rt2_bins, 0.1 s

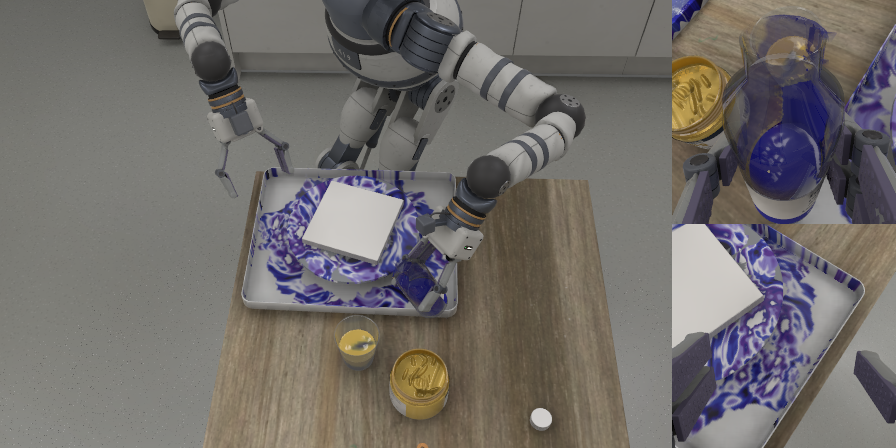R 471 210 163, 10 57 -82, 98 -18 0, 100. L 402 556 118, 66 1 -75, -18 -97 -18, 54. Camera 886 1008 1194, -35 -49 -80, -76 65 -6

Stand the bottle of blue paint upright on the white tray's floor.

0 128 128 128 128 128 128 42 124 125 129 122 124 116 149
